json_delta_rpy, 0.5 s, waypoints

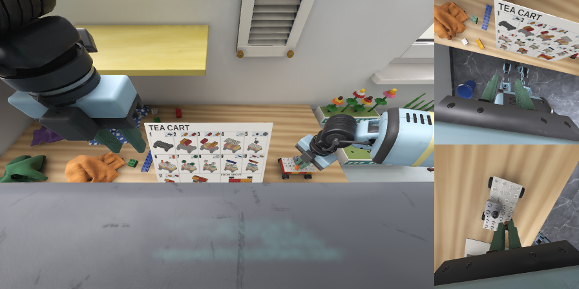R 362 -328 104, 0 1 -100, -86 -50 0, 8. L 259 162 403, 0 0 -100, 0 -100 0, 35. Base. Head 0 57. Camera 118 0 622, 55 0 -84, 0 -100 0

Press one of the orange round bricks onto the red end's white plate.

{"right": {"position": {"x": -0.6, "y": 0.2, "z": -13.4}, "grip": 0.00}, "left": {"position": {"x": 0.0, "y": 0.0, "z": -0.1}}, "base": {"forward": 0.1, "left": 0.0, "turn_left": 0.0}, "head": {"pan": 0.1, "tilt": -0.1}}
